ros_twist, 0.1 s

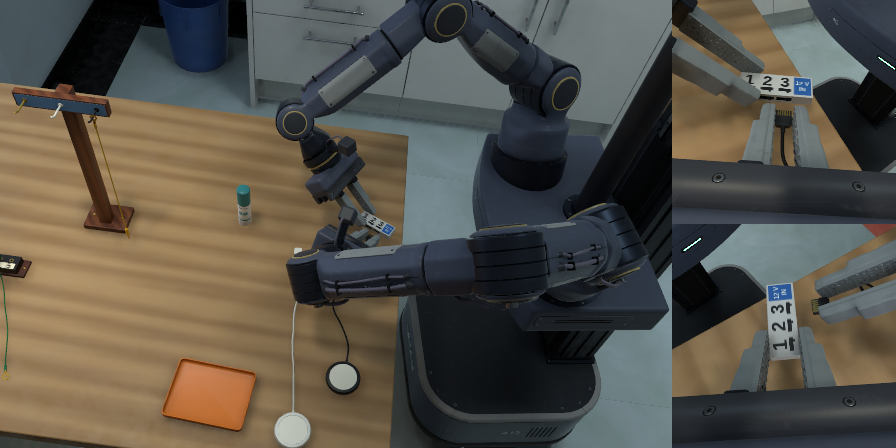R 437 50 55, -60 44 -67, 59 81 0, 24. L 434 108 58, -50 -71 -50, -81 58 0, 14. Camera 592 815 1009, -8 -61 -79, -100 4 7

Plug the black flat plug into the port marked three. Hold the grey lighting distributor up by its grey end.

right_twist: {linear: {x: 0.000, y: 0.000, z: 0.000}, angular: {x: 0.00, y: 0.00, z: 0.00}}
right_gripper: {position: 0.000}
left_twist: {linear: {x: 0.000, y: 0.000, z: 0.000}, angular: {x: 0.00, y: 0.00, z: 0.00}}
left_gripper: {position: 0.000}
